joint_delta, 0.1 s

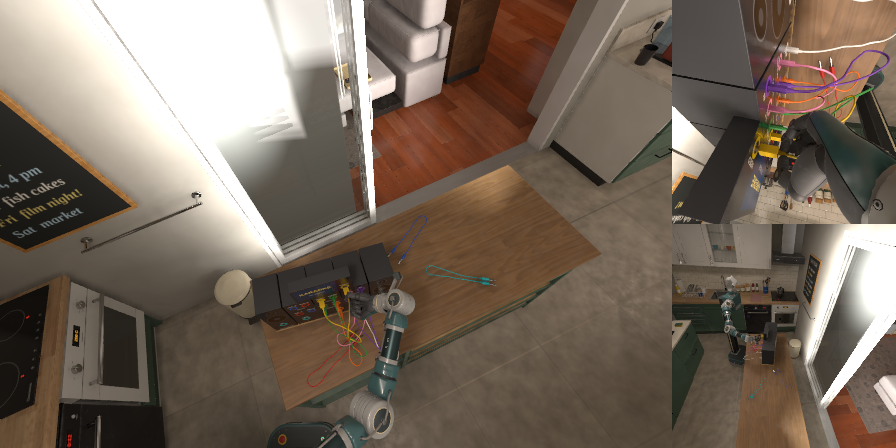R joints 46 49 -15 53 -79 102 -75, 591 -353 1147, 30 95 3, -14 7 -99, 0, tips 17 35 106, 21 51 107, 7 45 64, -10 42 57, -22 42 52. Torso joints 846. Base. Camera 237 -470 2213, 53 11 -84, -2 -99 -14

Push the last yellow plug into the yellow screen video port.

R514493494487494500496501t500505497i499494497m500500500r499501499l500500500
